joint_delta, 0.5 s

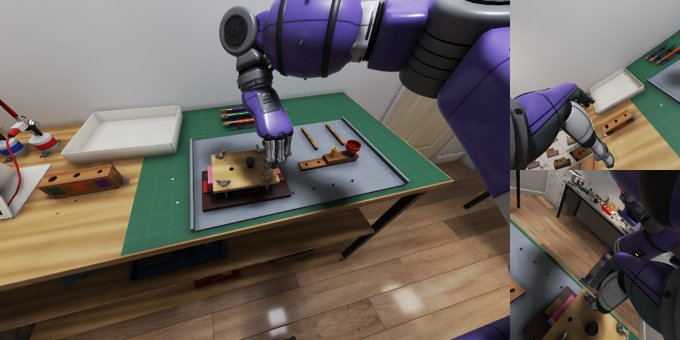R joints 133 27 -103 83 129 -111 -134, 453 -128 143, 0 1 -100, -98 -19 0, 21, tips 15 29 124, 21 65 125, 4 65 125, -13 66 122. L joints 139 75 -69 106 86 -94 30, 477 353 328, 0 0 -100, -100 0 0, 96, tips 15 12 123, 21 -106 124, 4 -106 125, -13 -107 122. Torso joints 382. Base. Head -14 48. Camera 178 -19 419, 65 -16 -74, -24 -97 0

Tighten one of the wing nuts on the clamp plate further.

R517480450548463510389501t500500500i500501500m500501500r500500500 L498501500501500501500500 B500500500
